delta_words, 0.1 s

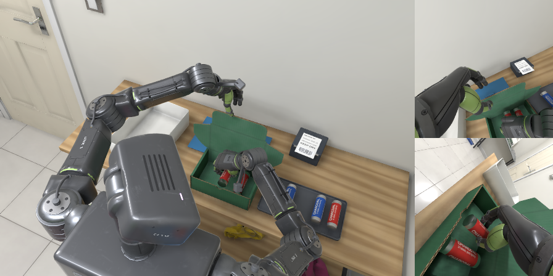R 93 1044 756, 15 95 27, -91 2 41, 28, tips 15 24 125, 24 68 126, 6 67 125, -10 43 55, -22 42 51. L 103 775 826, 26 96 -6, -41 5 -91, 39, tips 15 -20 124, 24 -74 125, 6 -74 125, -10 -40 66, -21 -39 59. Base. Camera 1114, 1 75 66, 100 -2 0

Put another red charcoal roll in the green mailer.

R right 1 down 28 away 1 tipaway 0 close 15t502517496i499490497m500494498r500500500l500500500 L right 0 close 1t500500500i500500500m500501500r500500500l500500500 B500500500
